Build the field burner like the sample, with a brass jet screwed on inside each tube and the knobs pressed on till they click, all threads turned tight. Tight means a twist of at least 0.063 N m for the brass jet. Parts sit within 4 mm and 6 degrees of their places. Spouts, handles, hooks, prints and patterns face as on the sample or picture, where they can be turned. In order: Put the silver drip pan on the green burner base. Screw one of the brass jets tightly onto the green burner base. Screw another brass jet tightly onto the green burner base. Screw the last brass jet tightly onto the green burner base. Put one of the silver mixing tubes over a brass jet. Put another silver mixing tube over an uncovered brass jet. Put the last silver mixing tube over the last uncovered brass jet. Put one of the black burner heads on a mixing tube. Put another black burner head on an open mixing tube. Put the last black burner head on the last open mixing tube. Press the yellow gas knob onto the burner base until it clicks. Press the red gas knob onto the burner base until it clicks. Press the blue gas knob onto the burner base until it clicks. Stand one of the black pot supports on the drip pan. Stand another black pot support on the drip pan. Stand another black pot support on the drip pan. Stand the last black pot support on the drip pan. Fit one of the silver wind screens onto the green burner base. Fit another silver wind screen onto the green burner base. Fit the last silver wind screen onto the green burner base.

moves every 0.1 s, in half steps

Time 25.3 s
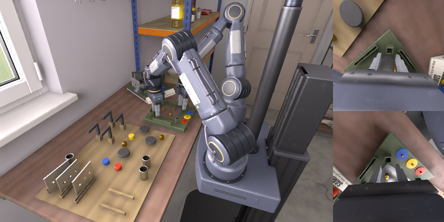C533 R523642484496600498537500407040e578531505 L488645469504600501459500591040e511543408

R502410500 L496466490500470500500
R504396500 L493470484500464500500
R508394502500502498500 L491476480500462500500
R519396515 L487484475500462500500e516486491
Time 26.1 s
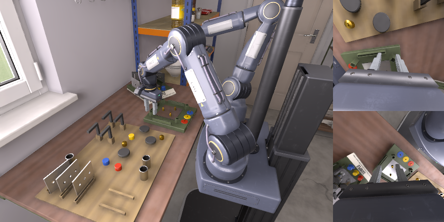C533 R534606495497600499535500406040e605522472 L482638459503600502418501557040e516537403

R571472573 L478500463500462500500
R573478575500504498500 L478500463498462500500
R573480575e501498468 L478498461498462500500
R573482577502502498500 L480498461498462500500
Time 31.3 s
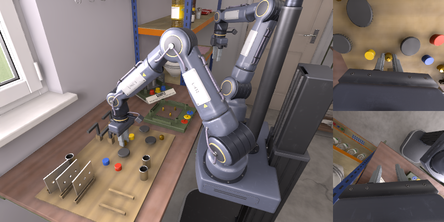C533 R574595540500600500530500405040e603522468 L455649415500600500457500409022e510538398

L510454510500482500500e534482504
L521450523500470500500e542482510
L536462538500464500500e547486520
L550480550500462500500e549492530
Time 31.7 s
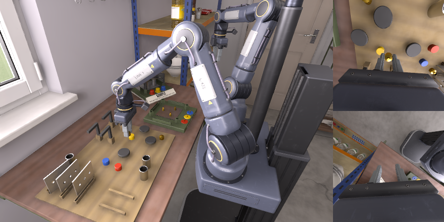C533 R574595540500600500530500405040e603522468 L461641421500600500478500402022e518534400

L557490558500464500500e548496536
L557492562500464500500e550498538
L557492560500464500500e550502536
R502498496500502500500 L559494561502462500500e554506534
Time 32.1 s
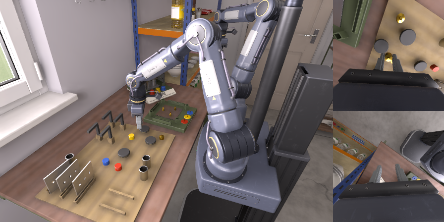C533 R574595540500600500530500405040e603521468 L473639435500600499505499400022e529534408

L559492561502462500500
L557492560500464500500
L557492560500464500500
L557492560502464500500
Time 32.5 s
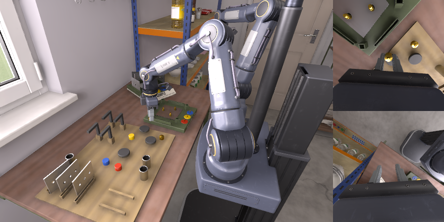C533 R574595540500600500530500404040e603522468 L484638448500600500531500405022e540536415

L557492562502462500500
L557492562500462500500
L557492562500464500500
L559492559502464500500
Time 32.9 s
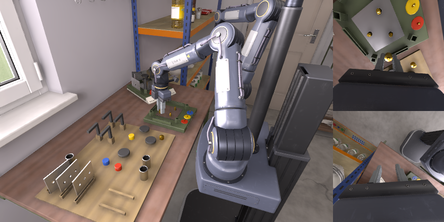C533 R574595540500600500530500404040e603522468 L496637462500600500556500417022e550539421

L557492560502462500500e551526528
L557492560500462500500
L557492562500462500500
L555494560500464500500
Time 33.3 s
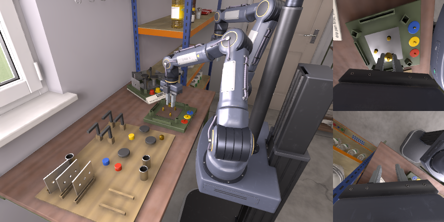C533 R574595540500600500530500404040e603522468 L508635475500600500577500436022e561545427

L542504546502468500500
L531514533502470500500
L519516517502480498500
L508514506500488498500
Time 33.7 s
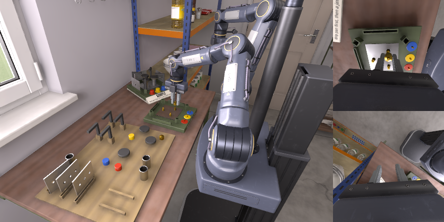C533 R574595540500600500530500404040e603522468 L514638482500600500587500450022e565550430

L500510498
L500508498
hold
L500502498
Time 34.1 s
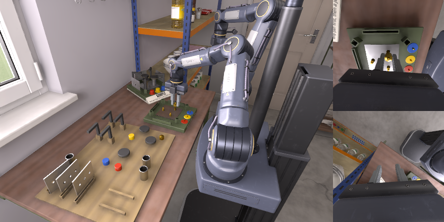C533 R574594540500600500530500404040e603522468 L514640482501600500588499452022e565551431

L500502498
hold
hold
hold
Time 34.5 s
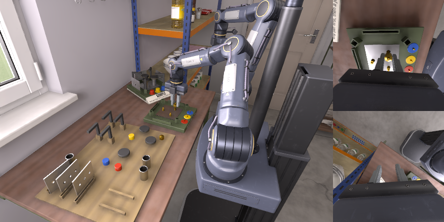C533 R574594540500600500530500404040e603522468 L514640482501600500587499452022e565551431

L500502498502500502500
L500506498
L500510496
L500512496
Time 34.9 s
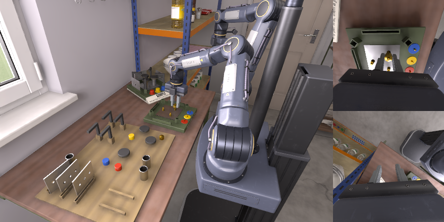C533 R574594540500600500530500404040e603522468 L513642482500600501587501452022e565551431

L500510498
L500510498
hold
hold
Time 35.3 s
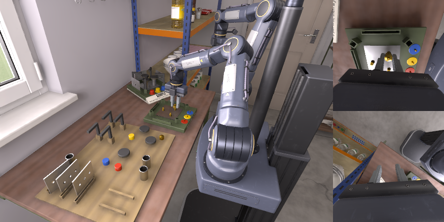C533 R574594540500600500530500404040e603522468 L513642482500600501587500452022e565552432

hold
L500504496
L500502496
hold
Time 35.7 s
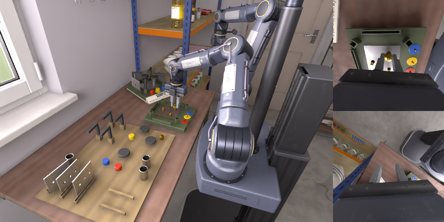C533 R574595540500600500530500404040e603522468 L513642482500600501587500452022e565552432

L500502494
hold
L500502492
hold
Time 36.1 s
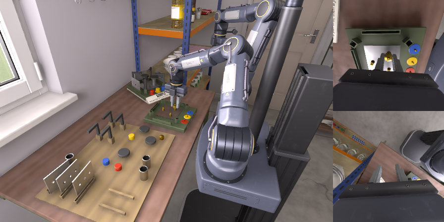C533 R574595540500600500530500404040e603522468 L513642482500600501587501451022e565551432

hold
L500504492
L500506492
L500508492
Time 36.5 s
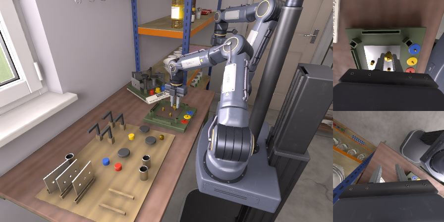C533 R574594540500600500530500404040e603522468 L513642482500600501587501451022e565551432

L500510494
hold
hold
L500506492
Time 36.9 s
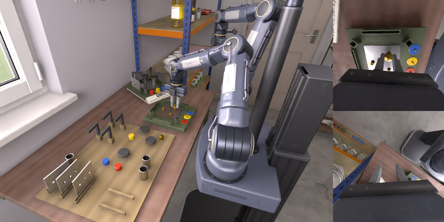C533 R574595540500600500530500404040e603522468 L513642482500600501587501451022e565551432

L500502492
hold
L498502490
hold
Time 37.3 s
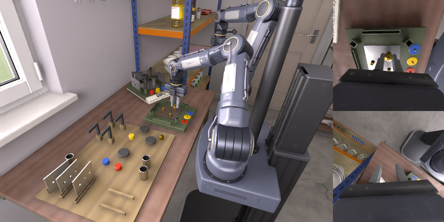C533 R574595540500600500530500404040e603522468 L513642482500600501587501451022e565551431

hold
L497502488
hold
L497504488
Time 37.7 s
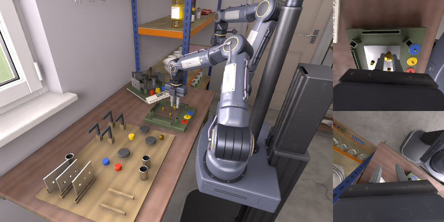C533 R574595540500600500530500404040e603522468 L513642482500600502587501451022e565551431

L497506488
L498508490
L498510490
hold
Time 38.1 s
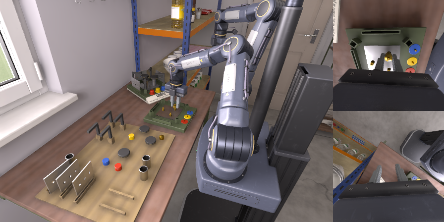C533 R574594540500600500530500404040e603522468 L513642482500600502587501451022e564551431

hold
hold
L498508490
hold
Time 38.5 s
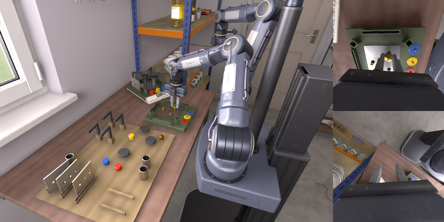C533 R574595540500600500530500404040e603522468 L513642482500600502587501451022e564551431

hold
hold
hold
L498508492
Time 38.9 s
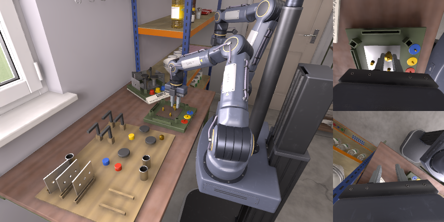C533 R574595540500600500530500404040e603522468 L513642482500600502587501451022e564551431

L500508494
hold
L500506496
hold
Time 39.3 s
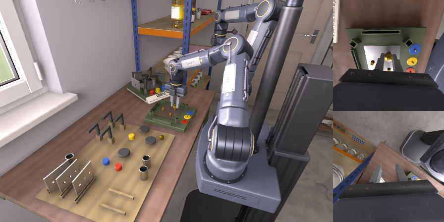C533 R574594540500600500530500404040e603522468 L513642482500600501587501451022e565551432

L500506494
hold
hold
L502504494
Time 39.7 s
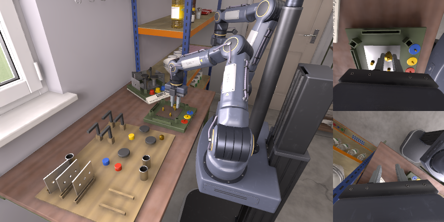C533 R574594540500600500530500404040e603522468 L513642482500600501587501451022e565551432

L500504492
L498506492
hold
L498506494
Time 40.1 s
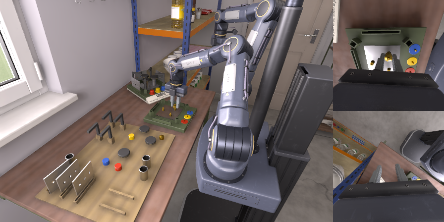C533 R574594540500600500530500404040e603522468 L513642482500600501587501451022e564551432

hold
L496506496
L498506496
hold
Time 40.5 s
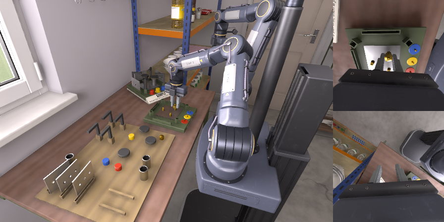C533 R574594540500600500530500404040e603522468 L513642482500600501587501451022e564551432

L500504498
hold
L502506496
hold
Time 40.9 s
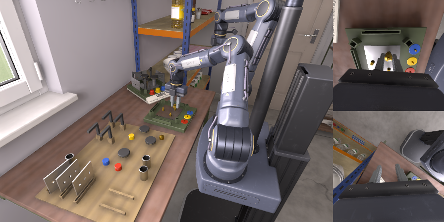C533 R574594540500600500530500404040e603522468 L513642482500600501587501452022e565551432

L504506494
L504504494
L504504492
L504506490
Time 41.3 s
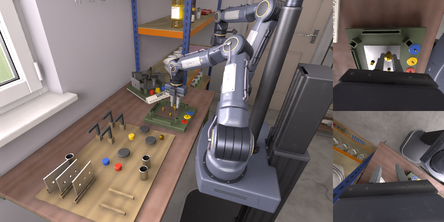C533 R574595540500600500530500404040e603522468 L513642482500600501587501452022e565551431

hold
L501506488
L501506486
L499506486
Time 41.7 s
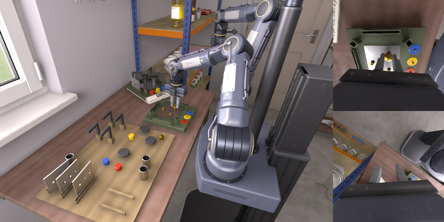C533 R574595540500600500530500404040e603522468 L513643482500600502587501451022e565551431

L499506488
L498506492
L498506496
L498506498
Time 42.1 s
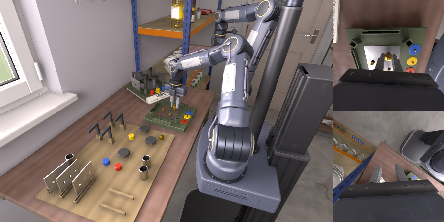C533 R574594539500600500530500404040e603522468 L513643482500600501587501451022e564551431

L498506500
hold
L500506500
hold
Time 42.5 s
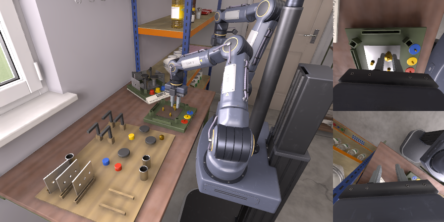C533 R574594540500600500530500404040e603522468 L513643482500600500587500452022e564551432

hold
L498504500
L498504502
L498504504
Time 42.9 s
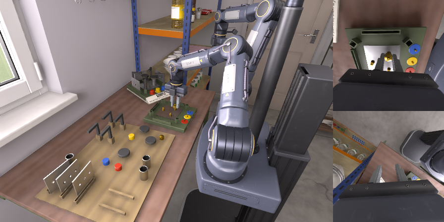C533 R574594540500600500530500404040e603522468 L513643482500600500587500452022e564552432

L498504506
L496504508
L496504510
L498504506500500502500
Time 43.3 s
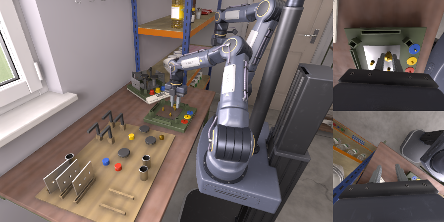C533 R574594539500600500530500404040e603522468 L513643482500600499588499452022e564552432

L500504502
L500504498498500502500
hold
L500504500498500500500
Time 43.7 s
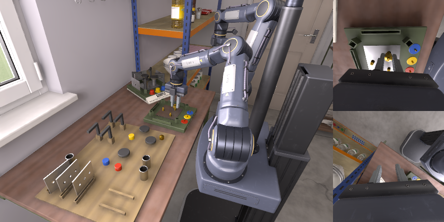C533 R574595540500600500530500404040e603522468 L513643482499600497587499451022e565553433

L502500502
L502498504
L502498506500500500500
L504500508
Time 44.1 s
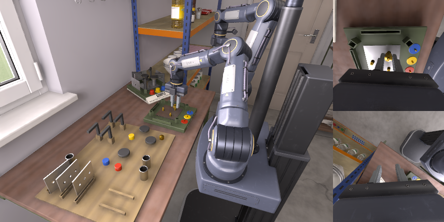C533 R574594540500600500530500404040e603522468 L513643482499600496588499452022e565553433

L506502508
L506504508
L506504506
L504504502
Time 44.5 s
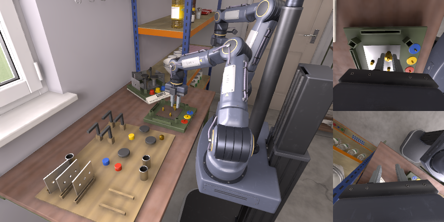C533 R574594540500600500530500404040e603522468 L513643482499600496588499452022e565553433

L504504500
L502504496
L502504494
hold
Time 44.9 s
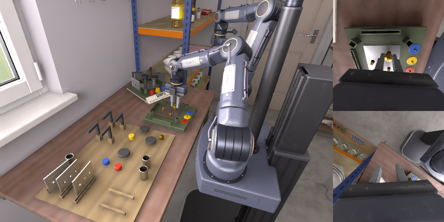C533 R574595540500600500530500404040e603522468 L513643482499600497587499451022e565553433

L500504492500498500500
L500504494
hold
L502506492
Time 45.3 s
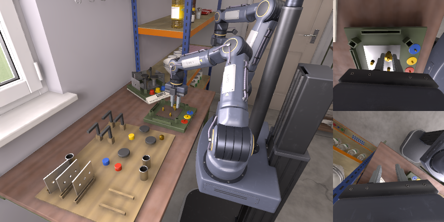C533 R574594540500600500530500404040e603522468 L513643482499600497588499452022e565553433

hold
L504506492
L506506490
L505506488
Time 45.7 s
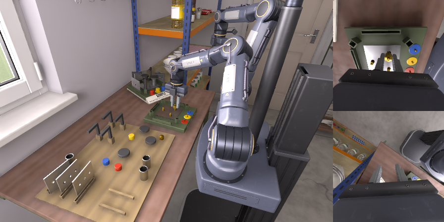C533 R574595540500600500530500404040e603522468 L513643482498600498588500452022e565552432

L505504486
L505506486
L504506490
L502508494
